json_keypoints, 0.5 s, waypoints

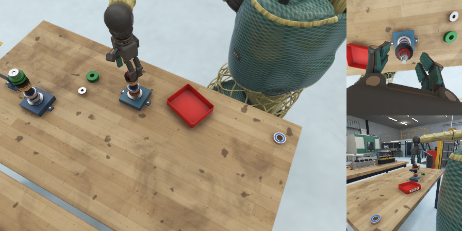R 701 1 204, 0 0 -100, 28 -96 0, 74. Camera 805 639 966, -20 -44 -87, -92 39 1
{"arm": {"points": [700.9, 0.9, 323.7, 687.9, 45.7, 203.6, 714.5, -44.0, 203.8]}}

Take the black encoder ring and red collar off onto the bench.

{"arm": {"points": [701.1, 0.6, 292.7, 687.7, 45.6, 172.8, 714.5, -44.1, 172.7]}}
